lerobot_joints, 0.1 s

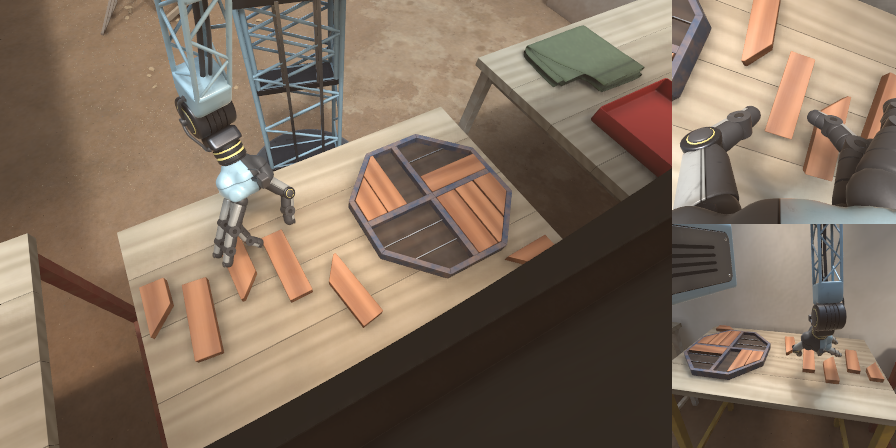R joints 12 70 -18 122 -49 -54 90, 591 -156 895, 52 25 -82, 50 -86 6, 64, tips 0 -45 175, 30 124 157, 0 43 178, -30 125 157. Torso joints 789. Base. Camera 983 -105 1586, -47 12 -88, 22 97 1
{"j1.pos": 11.8, "j2.pos": 69.7, "j3.pos": -17.9, "j4.pos": 121.8, "j5.pos": -49.2, "j6.pos": -54.3, "j7.pos": 89.8, "grip.pos": 42, "thumb_x.pos": 0.0, "thumb_y.pos": -44.6, "thumb_z.pos": 175.3, "index_x.pos": 30.3, "index_y.pos": 124.2, "index_z.pos": 156.9, "middle_x.pos": 0.0, "middle_y.pos": 43.0, "middle_z.pos": 177.5, "ring_x.pos": -30.3, "ring_y.pos": 124.6, "ring_z.pos": 157.1, "t1.pos": 788.5, "forward.pos": 0.0, "left.pos": 0.0, "turn_left.pos": 0.0}

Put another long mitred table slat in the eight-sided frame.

{"j1.pos": 15.4, "j2.pos": 69.6, "j3.pos": -18.3, "j4.pos": 119.1, "j5.pos": -49.2, "j6.pos": -52.4, "j7.pos": 95.1, "grip.pos": 43, "thumb_x.pos": 0.0, "thumb_y.pos": -45.0, "thumb_z.pos": 175.4, "index_x.pos": 30.3, "index_y.pos": 123.8, "index_z.pos": 157.3, "middle_x.pos": 0.0, "middle_y.pos": 43.3, "middle_z.pos": 177.6, "ring_x.pos": -30.3, "ring_y.pos": 124.7, "ring_z.pos": 157.4, "t1.pos": 788.0, "forward.pos": 0.1, "left.pos": 0.0, "turn_left.pos": 0.0}
